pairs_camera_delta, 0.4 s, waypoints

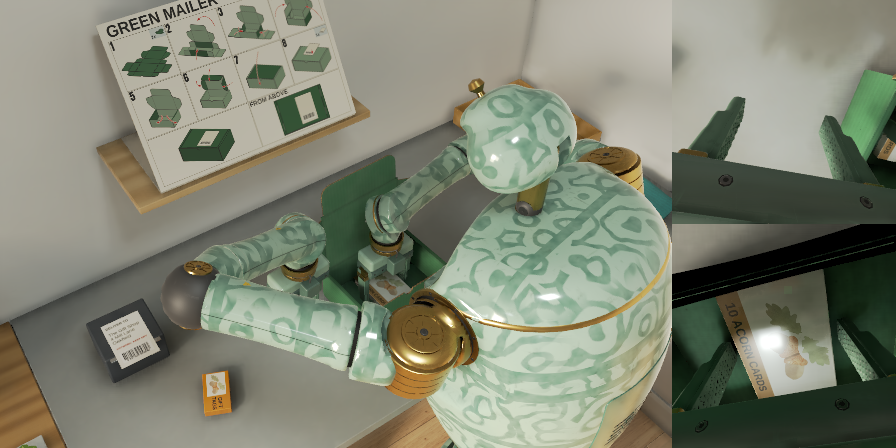R 102 130 1582, 1 72 70, 81 -42 42, 94. L -74 156 1434, -5 63 77, 78 -46 43, 70. Base. Camera 1982, -2 -71 -70

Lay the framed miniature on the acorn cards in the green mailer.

R: position x=+0 y=-41 z=-41 rotation rx=-0.1 ry=-0.1 rz=+0.1 | L: position x=-96 y=-16 z=+44 rotation rx=+9.1 ry=-1.3 rz=+6.4 grip=+30
